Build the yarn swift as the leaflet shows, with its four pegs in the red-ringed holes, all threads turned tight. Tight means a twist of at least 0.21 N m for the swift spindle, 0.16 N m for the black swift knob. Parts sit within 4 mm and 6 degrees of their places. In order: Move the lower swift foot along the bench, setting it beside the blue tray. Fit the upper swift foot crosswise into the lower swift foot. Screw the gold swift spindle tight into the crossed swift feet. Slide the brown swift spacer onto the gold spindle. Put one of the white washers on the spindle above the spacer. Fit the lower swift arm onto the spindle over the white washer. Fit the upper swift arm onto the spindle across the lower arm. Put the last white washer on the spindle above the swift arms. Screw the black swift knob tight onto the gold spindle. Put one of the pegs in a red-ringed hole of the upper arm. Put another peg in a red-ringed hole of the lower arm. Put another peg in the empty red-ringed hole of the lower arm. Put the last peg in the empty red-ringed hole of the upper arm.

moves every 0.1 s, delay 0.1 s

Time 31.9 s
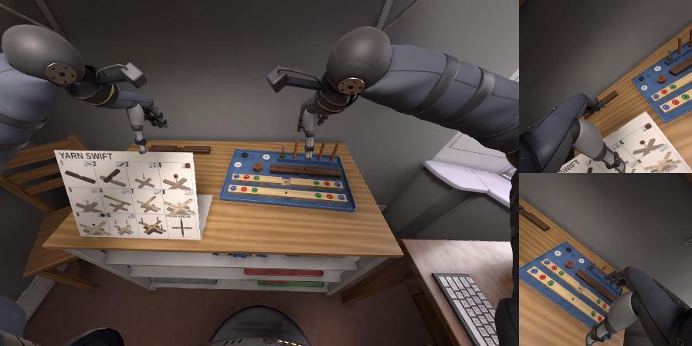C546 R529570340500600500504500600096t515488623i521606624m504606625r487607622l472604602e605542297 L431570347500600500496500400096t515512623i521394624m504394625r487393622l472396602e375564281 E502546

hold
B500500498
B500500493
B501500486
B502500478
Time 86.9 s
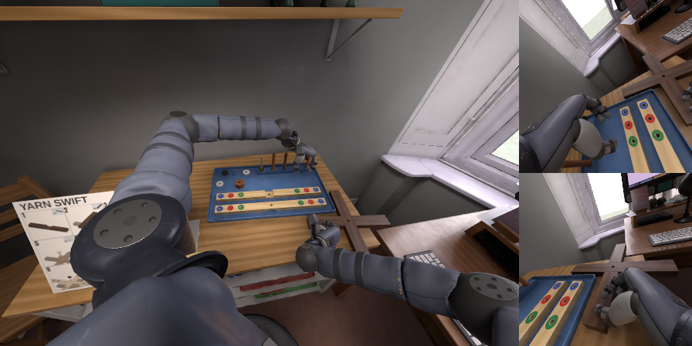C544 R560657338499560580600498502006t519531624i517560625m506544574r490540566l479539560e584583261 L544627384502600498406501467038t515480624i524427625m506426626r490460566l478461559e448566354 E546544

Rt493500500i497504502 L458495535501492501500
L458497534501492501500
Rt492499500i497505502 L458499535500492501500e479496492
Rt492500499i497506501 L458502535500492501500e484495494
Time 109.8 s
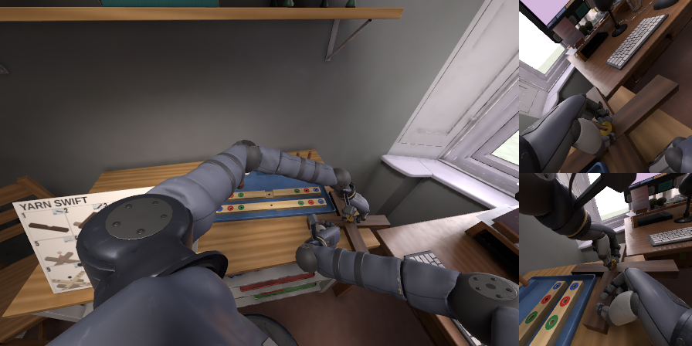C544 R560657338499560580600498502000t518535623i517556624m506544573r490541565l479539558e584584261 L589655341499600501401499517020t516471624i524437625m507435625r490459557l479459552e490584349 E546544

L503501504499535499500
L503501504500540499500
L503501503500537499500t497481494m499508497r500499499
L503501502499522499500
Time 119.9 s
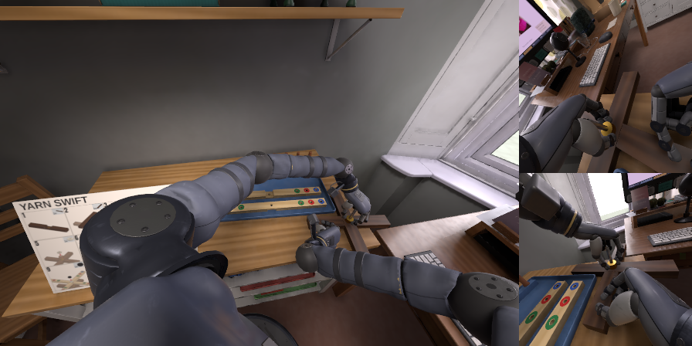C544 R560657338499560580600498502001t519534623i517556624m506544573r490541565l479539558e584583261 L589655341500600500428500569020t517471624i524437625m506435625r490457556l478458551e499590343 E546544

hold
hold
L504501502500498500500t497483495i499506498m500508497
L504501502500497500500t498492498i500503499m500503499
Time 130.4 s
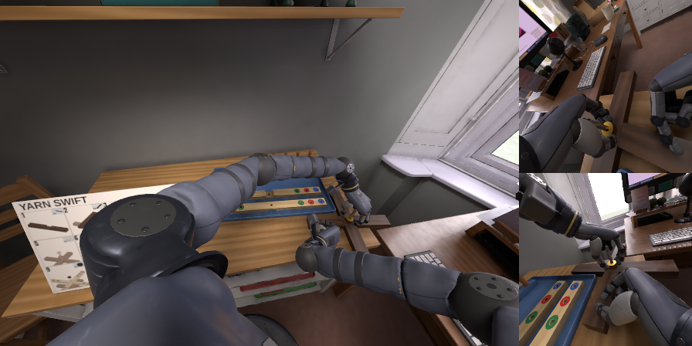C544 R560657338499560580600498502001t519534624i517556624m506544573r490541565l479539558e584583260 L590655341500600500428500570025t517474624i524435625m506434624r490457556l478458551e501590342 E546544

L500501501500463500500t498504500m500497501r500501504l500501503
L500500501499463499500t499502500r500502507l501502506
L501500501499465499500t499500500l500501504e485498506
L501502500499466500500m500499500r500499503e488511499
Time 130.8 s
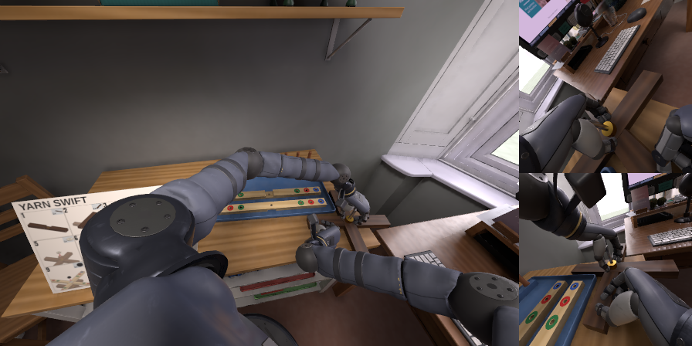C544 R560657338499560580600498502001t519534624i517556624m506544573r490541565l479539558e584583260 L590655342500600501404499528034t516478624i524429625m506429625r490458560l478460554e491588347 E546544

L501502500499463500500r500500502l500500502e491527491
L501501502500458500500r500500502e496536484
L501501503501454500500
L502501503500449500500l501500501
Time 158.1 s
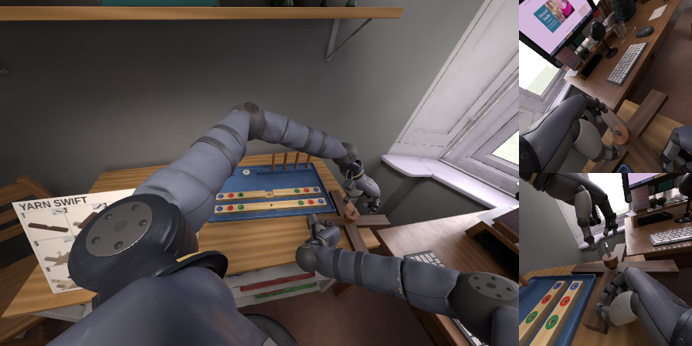C544 R560657338499560580600499502001t519534624i517556624m506544573r490541565l479539558e584583261 L589634341502600499405502531060t515498625i521406627m505439614r490459566l479460559e492559352 E546544

Lm501511470
Lt500505499m501501487
Lm500500494
hold
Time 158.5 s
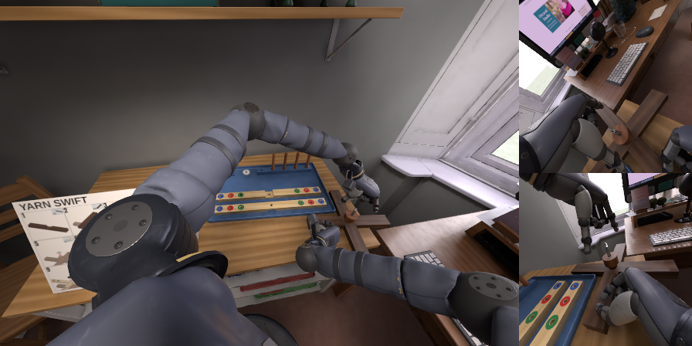C544 R560657338499560580600499502001t519534624i517556624m506544573r490541565l479539558e584583261 L589634341502600499405502531072t515512623i516395624m506456576r490459566l479460559e492559352 E546544

L498498504t500492501i499508501
L492493508t500486502i499511502
L481492516t500485501i499512501
L470497524i500512493
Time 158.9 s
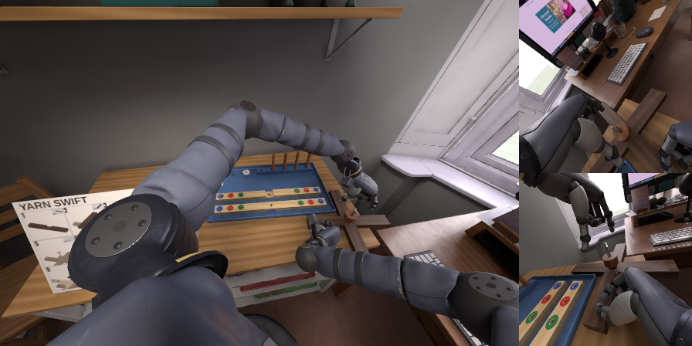C544 R560657338499560580600499502001t519534624i517556624m506544573r490541565l479539558e584583261 L586632343502600499405502532059t515504624i515404626m506457575r490459566l479460559e490558352 E546544

L462503529i500511490e464502508
L458508531i501512483e462505507
L457510531t500501497i500504492e461507505
L457513531500499501500t501496494i501503493e462509502
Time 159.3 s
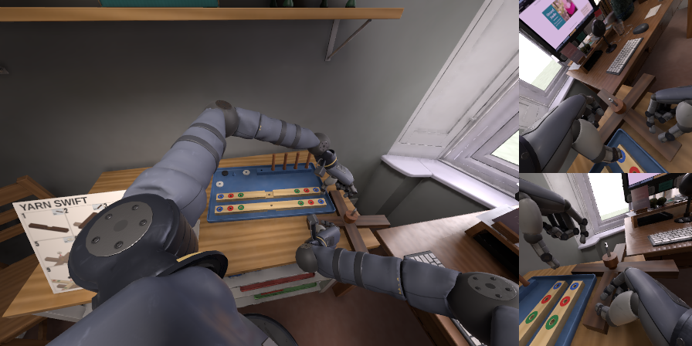C544 R560658338499560580600499502001t519534624i517556624m506544573r490541565l479539558e584584260 L570634355502600499405502531042t515496625i516421612m506457575r490459566l479460559e475559355 E546544

L456514530t501490485i501502497e465509501
L456513530500498501500t500489484e463507498
L455513528500497501500t500492495i500503499m500500499r500500499e465507497
L454513526500496500500t500494503i501509498m500500497r500500497l500500498e464504495
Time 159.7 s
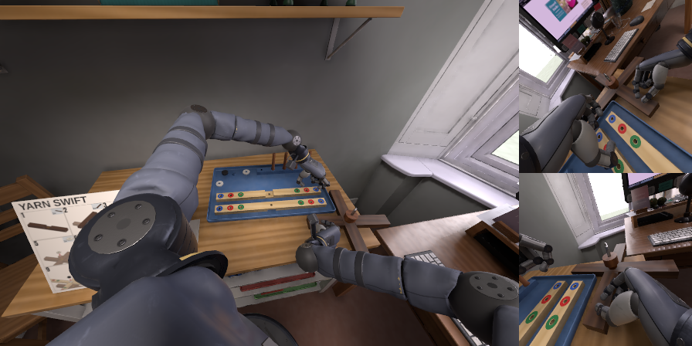C544 R560657338499560580600499502001t519534624i517556624m506544573r490541565l479539558e584583260 L550638367501600499404501529030t516485610i516423608m506457575r490459566l479460559e459563356 E546544

L453514524499495500500t500500497i500499500m501500500r500501500l500501501
L453513523499494500500t499499496i500502499m501500500r500501500l500501500
L452513522500493501500t500502495i499495501m500500502r500500501l500500501
L451513520500492501500t500501498
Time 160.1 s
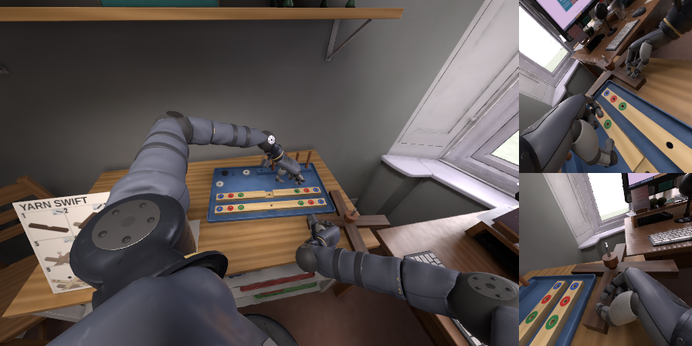C544 R560657338499560580600499502001t519534624i517556624m506544573r490541565l479539558e584583260 L529644377502600499402502521026t516482609i516426607m507457574r490460566l478461559e444565353 E546544

L451513519500491501500
L451513517500490500500t500501499
L450512516500490500500
L450512515500489501500
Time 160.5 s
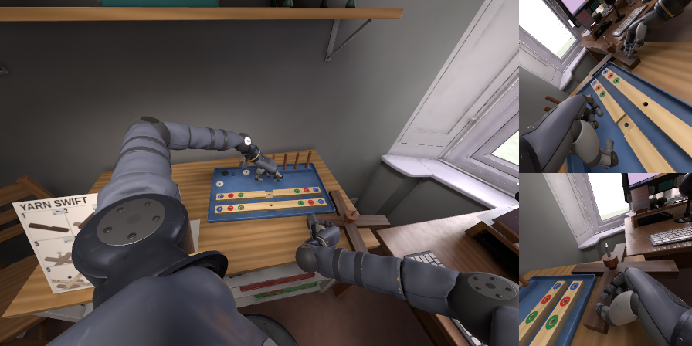C544 R560657338499560580600499502001t519534624i517556624m506544573r490541565l479539558e584583260 L508649384501600500400501508029t516483607i516423608m506457575r490460566l478461559e429566348 E546544

L450512514500488501500
L449511514500486500500
L450510514500484500500
L452508513500483501500
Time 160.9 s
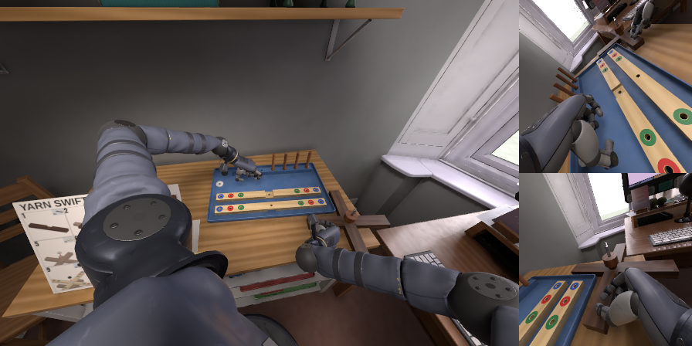C544 R560657338499560580600499502001t519534624i517556624m506544573r490541565l479539558e584583260 L485653390501600500401501488029t516484607i516423608m506457575r490460566l478461559e417565341 E546544

L456506511499482501500
L462504509499481500500
L469502508500481500500
L475499507500482501500e486496486
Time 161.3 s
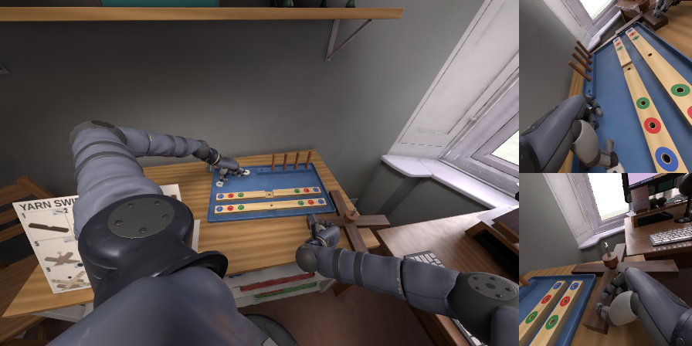C544 R560657338499560580600499502001t519534624i517556624m506544573r490541565l479539558e584583260 L467654394501600500408501461029t516484607i516423608m506457575r490460566l478461559e409562334 E546544

L480498505500482501500e487497486
L485497504500482500500e489495489
L488496503500483500500e492493492
L491495502500485501500e494493493
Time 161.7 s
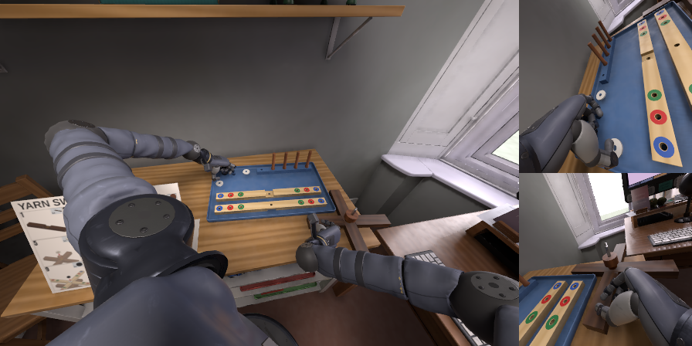C544 R560656338499560580600499502001t519534624i517556624m506544573r490541565l479539558e584583260 L458652396501600500421501438029t516484607i516423608m506457575r490460566l478461559e404559329 E546544

L494495501499486501500
L496496502499486500500
L497496502500487500500
L497496501500488500500
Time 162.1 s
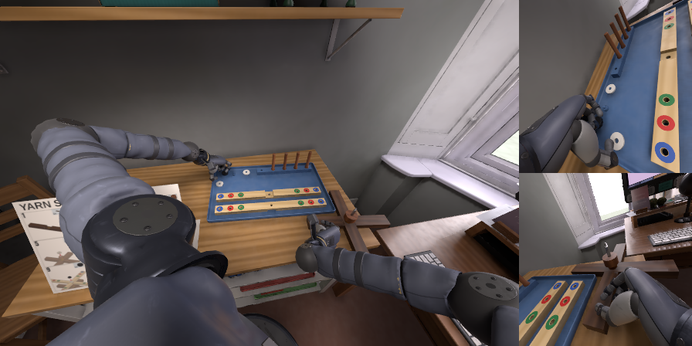C544 R560657338499560580600499502001t519534624i517556624m506544573r490541565l479539558e584583261 L456650396500600500436500423029t516484607i516423608m506457575r490460566l478461559e402557326 E546544

L497496502500489500500
L497497502500489500500
L497498502499489500500
L497498502499490500500
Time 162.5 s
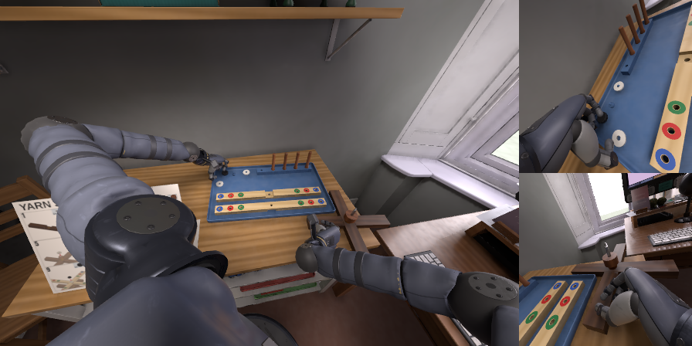C544 R560657338499560580600499502001t519534624i517556624m506544573r490541565l479539558e584583261 L454648396500600500449500414029t516484607i516423608m506457575r490460566l478461559e401555325 E546544

L497499501500490500500
L497499501500490500500
L498499501499491500500
L498501502499491501500
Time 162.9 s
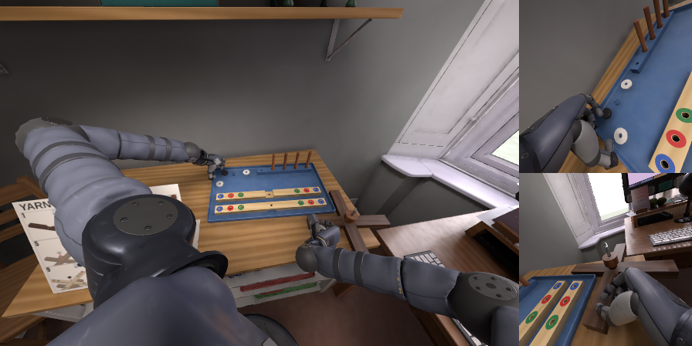C544 R560657338499560580600499502001t519534624i517556624m506544573r490541565l479539558e584583261 L452647396500600500463500407029t516484607i516423608m506457575r490460566l478461559e399555323 E546544

L498503502500492501500
L499505502500493500500
L500505502500495500500
L500503501
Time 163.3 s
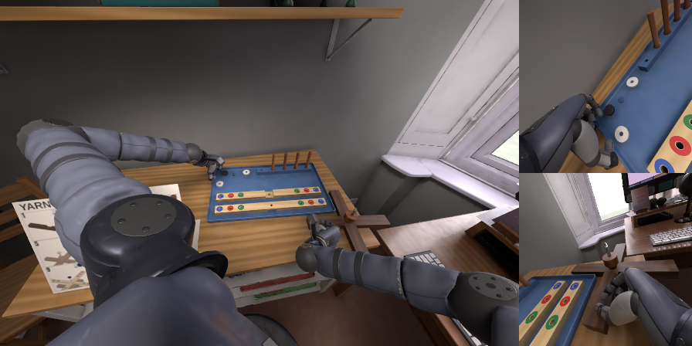C544 R560657338499560580600499502001t519534624i517556624m506544573r490541565l479539558e584583261 L451648396500600500473500404029t516484607i516423608m506457575r490460566l478461559e399555323 E546544

hold
hold
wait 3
Le502497502
Le504493504
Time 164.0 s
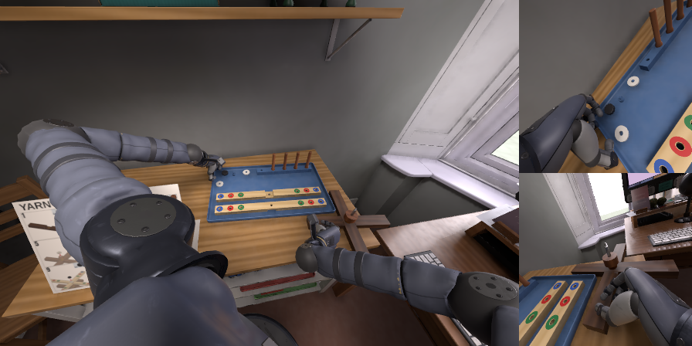C544 R560657338499560580600499502001t519534624i517556624m506544573r490541565l479539558e584583261 L451648396500600500474500403029t516484607i516423608m506457575r490460566l478461559e399556323 E546544

hold
Le504493504
Le505491505
Le505492505
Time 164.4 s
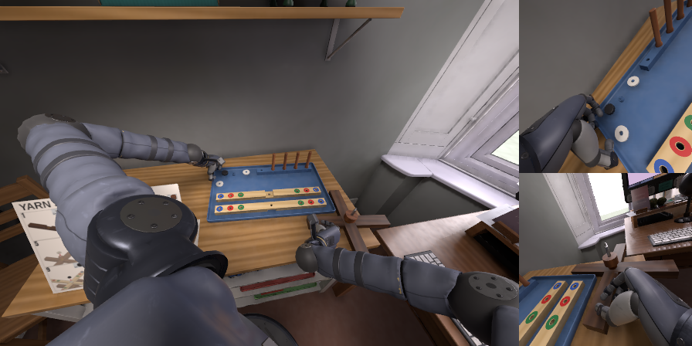C544 R560657338499560580600499502001t519534624i517556624m506544573r490541565l479539558e584583261 L451648396500600500474500403029t516484607i516423608m506457575r490460566l478461559e401553325 E546544

Le505492504
hold
Le503496503
hold
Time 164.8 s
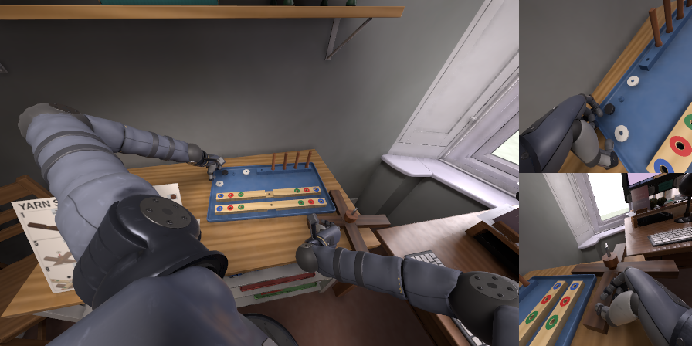C544 R560656338499560580600499502001t519534624i517556624m506544573r490541565l479539558e584583261 L451648396500600500474500403029t516484607i516423608m506457575r490460566l478461559e403549326 E546544

hold
hold
hold
L501510501
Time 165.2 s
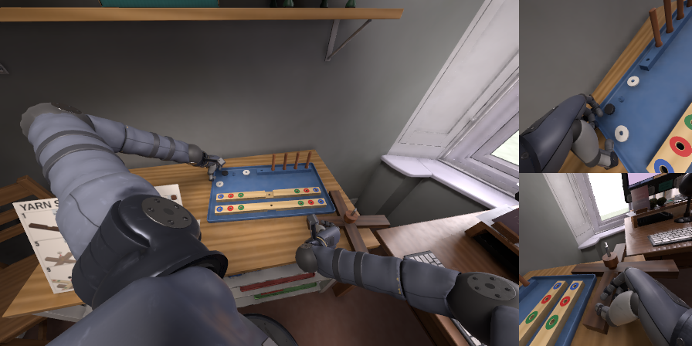C544 R560657338499560580600499502001t519534624i517556624m506544573r490541565l479539558e584584261 L451648396500600500474500403029t516484607i516423608m506457575r490460566l478461559e403549327 E546544

L501518501
L501525502
L500529502
L501528501
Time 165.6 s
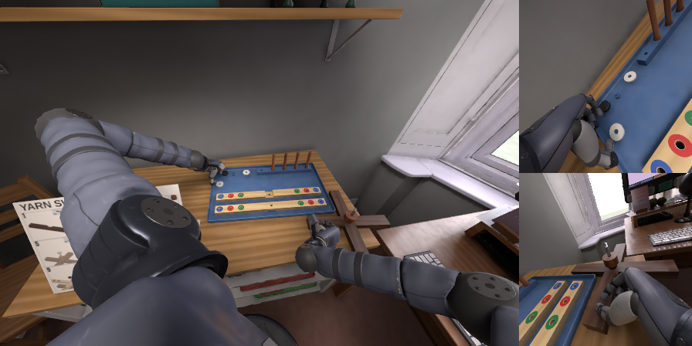C544 R560657338499560580600499502001t519534624i517556624m506544573r490541565l479539558e584584261 L451656396500600500474500403029t516484607i516423608m506457575r490460566l478461559e404553329 E546544

L501524501
L501518501
L501513501
hold
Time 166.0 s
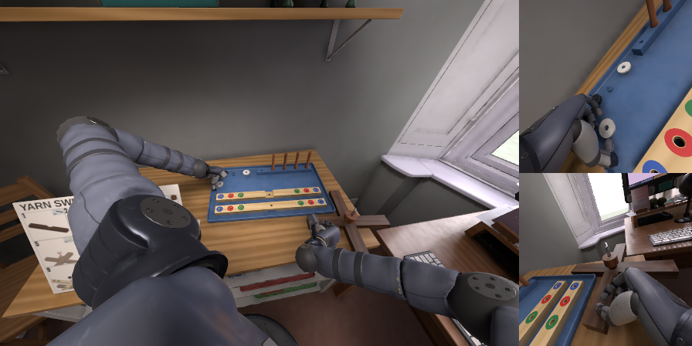C544 R560657338499560580600499502001t519534624i517556624m506544573r490541565l479539558e584583260 L451665395500600500474500403029t516484607i516423608m506457575r490460566l478461559e407559332 E546544

L500503501
hold
Lt501495499i501505500
hold
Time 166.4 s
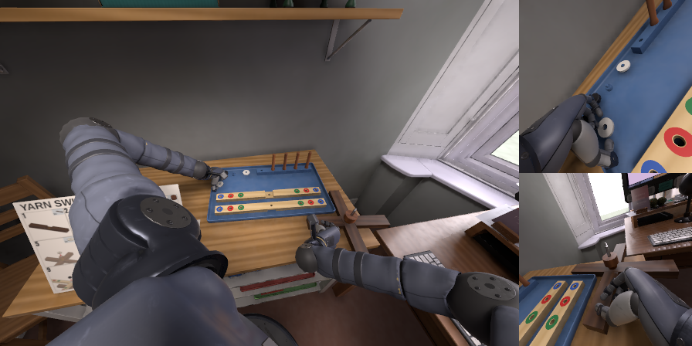C544 R560657338499560580600499502001t519534624i517556624m506544573r490541565l479539558e584584261 L451666396500600500474500403029t516484607i516423607m506457575r490460566l478461559e408559333 E546544

Lt500495500
Lt500497500i500505500
hold
Li500504501
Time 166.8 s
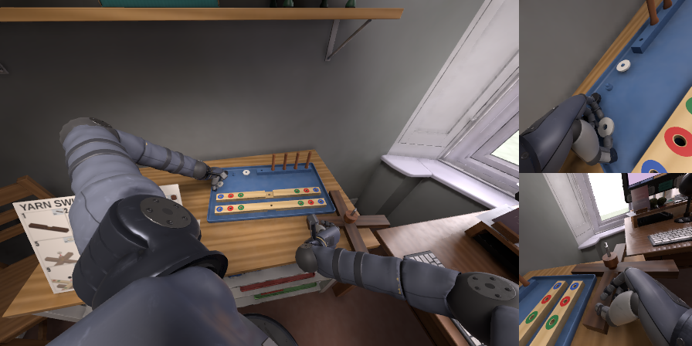C544 R560657338499560580600499502001t519534624i517556624m506544573r490541565l479539558e584584261 L451666396500600500474500403020t517478606i517429607m506457575r490460566l478461559e408559333 E546544

L501502502t500502500i500501500
Lt500499499i501502499m500500497r500500498l501500499
Lr500500497l501499497
Lt500496499i500504499m500500497
L501500501m500500497r500500497l501500498
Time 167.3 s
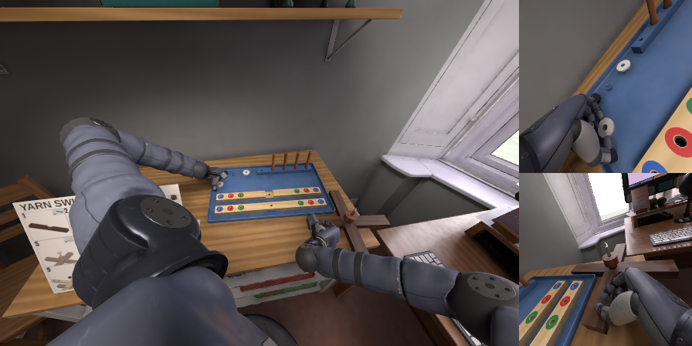C544 R560657338499560580600499502001t519534624i517556624m506544573r490541565l479539558e584584261 L451666396500600500474500403019t517478606i518431607m506456572r490460564l479461558e408559333 E546544

L501496501m500500497r500500497l500500498
L501494502t500497499m500500497l500500498
L501493502i501505499m500500497r500500497l500500498
L500492502m500500497l500499498
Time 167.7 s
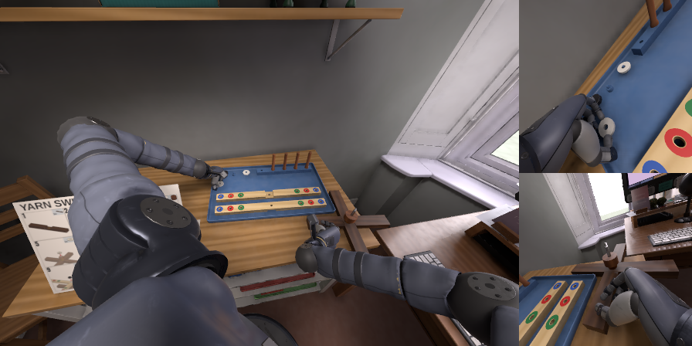C544 R560657338499560580600499502001t519534624i517556624m506544573r490541565l479539558e584584261 L451664396500600500474500403018t517477606i517431607m506456569r490460561l479460555e407558332 E546544

L500489501
L501487501m500499498r500499499l500499498
L501486501
L501489502
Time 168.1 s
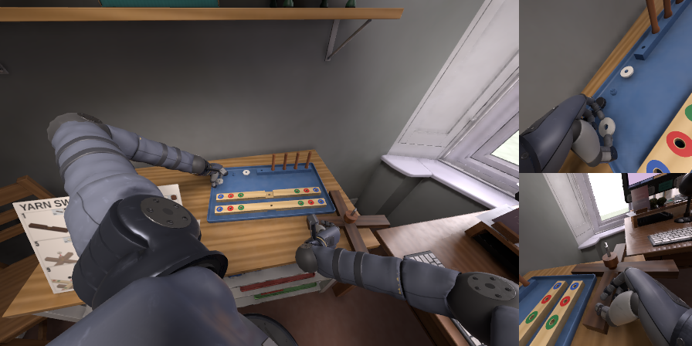C544 R560657338499560580600499502001t519534624i517556624m506544573r490541565l479539558e584584261 L451659396500600500474500403018t517476606i517431608m506456566r490460559l478459553e406555330 E546544

Lt499498499r500499499
hold
hold
L501501501
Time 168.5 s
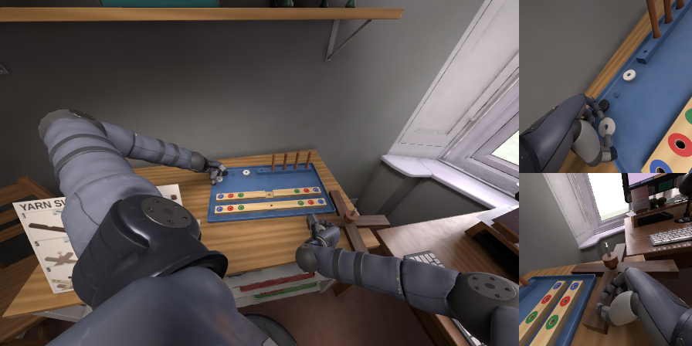C544 R560657338499560580600499502001t519534624i517556624m506544573r490541565l479539558e584584261 L451656396500600500474500403018t517476607i517431608m506455565r490458558l478459552e405554330 E546544

hold
hold
hold
L507493500
L515485498500499500500
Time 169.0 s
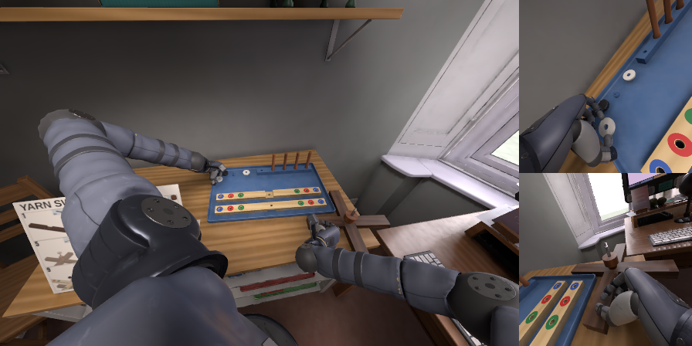C544 R560657338499560580600499502001t519534624i517556624m506544573r490541565l479539558e584584260 L451656395500600500474500403018t517476607i517431608m506455565r490458558l478459552e405554329 E546544

L526479495500498500500
L536476493499497500500
L544476491499496500500
L548477489500496500500
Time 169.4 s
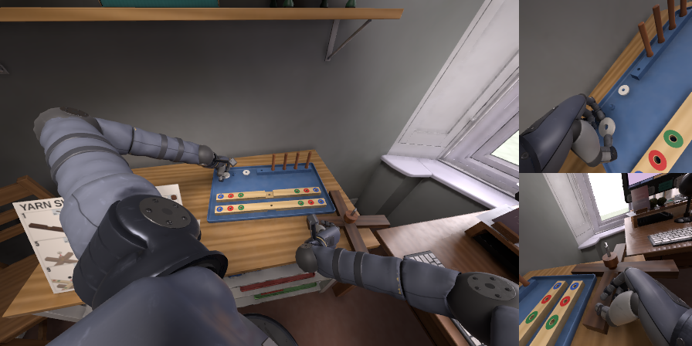C544 R560657338499560580600499502001t519534624i517556624m506544573r490541565l479539558e584584261 L464646393500600500478500403018t517476607i517431608m506455565r490458558l478459552e405552329 E546544

L548478489500497500500
L548478489499497500500
L547477488499497500500
L547475487
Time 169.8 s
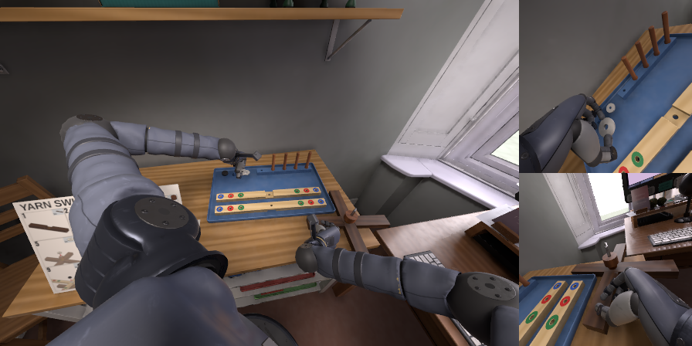C544 R560657338499560580600499502001t519534624i517556624m506544573r490541565l479539558e584584261 L484636387500600500483500401018t517476607i517431608m506455565r490458558l478459552e408558333 E546544

L546474487500499500500
L544473486500499500500
L543472486
L543471485499499501500
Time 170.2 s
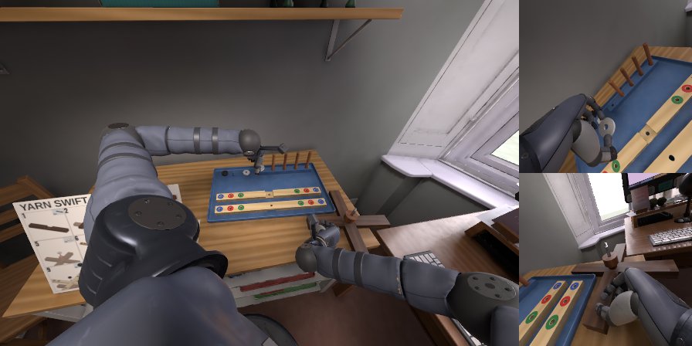C544 R560657338499560580600499502001t519534624i517556624m506544573r490541565l479539558e584584260 L503623380501600500485500401018t517476607i517431608m506455565r490458558l478459552e418567341 E546544

L542471484
L543473483
L545478482500501500500e549511517
L547485481e552508515
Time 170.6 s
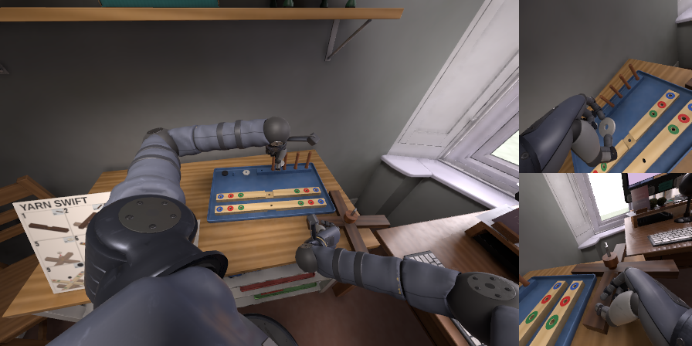C544 R560657338499560580600498502001t519534624i517556624m506544573r490541565l479539558e584583261 L521611372500600500485500401018t517476607i517431608m506455565r490458558l478459552e435575349 E546544

L549494481
L550501480
L550509480
L548515480
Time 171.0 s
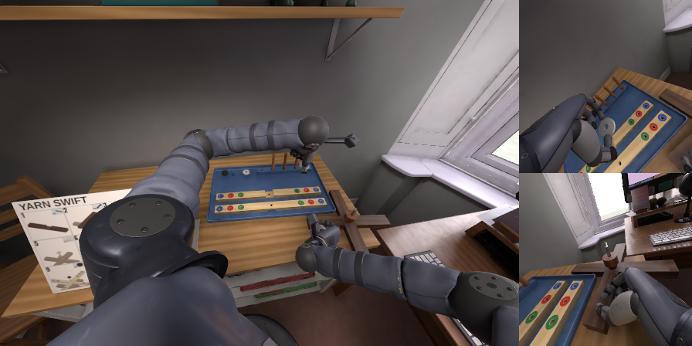C544 R560657338499560580600499502001t519534624i517556624m506544573r490541565l479539558e584583261 L542608363500600500485500401018t517476607i517431608m506455565r490458558l478459552e458578354 E546544

L547520481
L546523481e546510491
L545526481e542510489
L544527482e541511486
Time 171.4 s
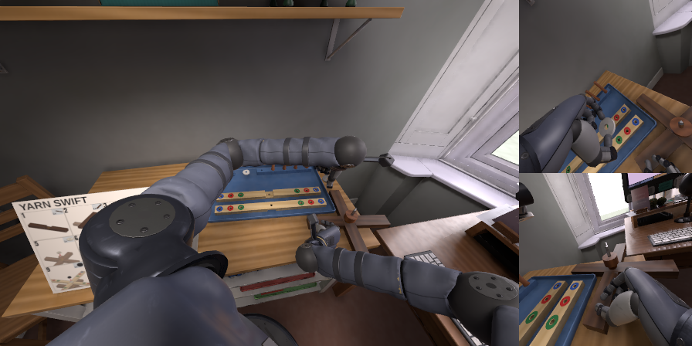C544 R560657338499560580600499502001t519534624i517556624m506544573r490541565l479539558e584583260 L562616354500600500485500401018t517476607i517431608m506455565r490458558l478459552e479584351 E546544

L543529483e540512483
L542529483500499500500e539511481
L539529484
L534528486
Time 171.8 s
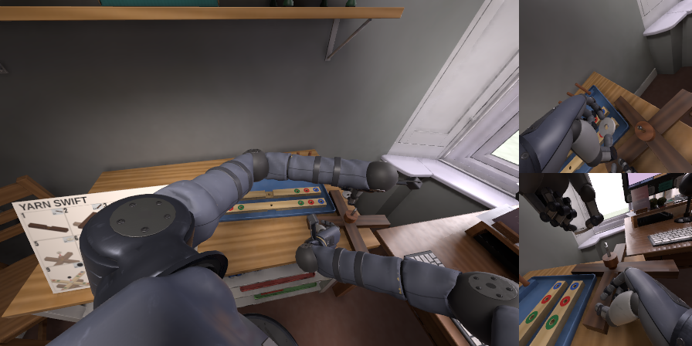C544 R560657338499560580600499502001t519534624i517556624m506544573r490541565l479539558e584583261 L580628346499600500486500401018t517476607i517431608m506455565r490458558l478459552e497588344 E546544

L523524491
L514518496
L506510500500500499500
hold
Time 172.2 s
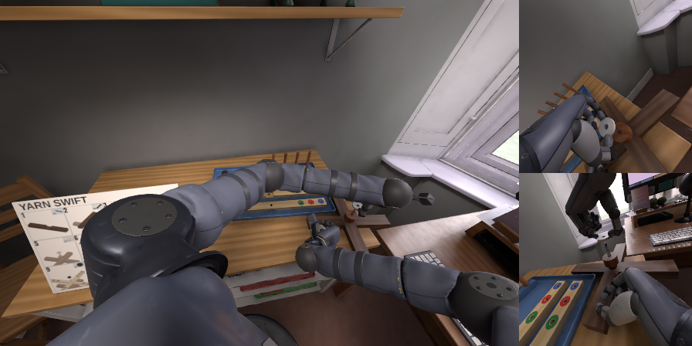C544 R560657338499560580600499502001t519534624i517556624m506544573r490541565l479539558e584583261 L589636342499600500485500401018t517476607i517431608m506455565r490458558l478459552e507592337 E546544

hold
hold
hold
L501505502
L500509502
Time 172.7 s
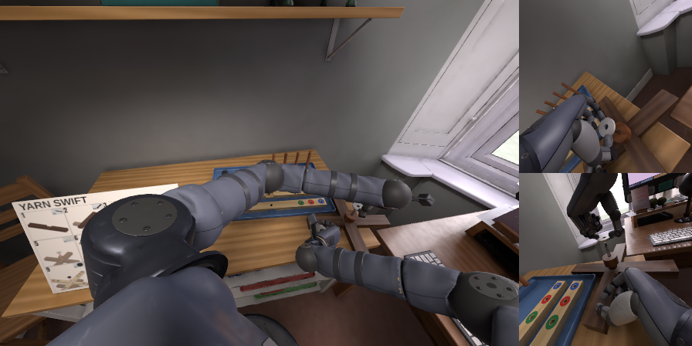C544 R560657338499560580600499502001t519534624i517556624m506544573r490541565l479539558e584583261 L589637342500600500485500401018t517476607i517431608m506455565r490458558l478459552e507593337 E546544

L500512502
L500512503
L501511502
L501510501
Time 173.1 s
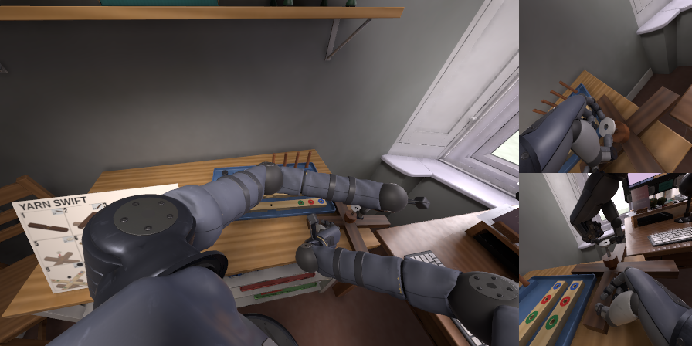C544 R560657338499560580600499502001t519534624i517556624m506544573r490541565l479539558e584583261 L589641342500600500486500401018t517476607i517431608m506455565r490458558l478459552e506595337 E546544

L501508501
L501506502
hold
hold
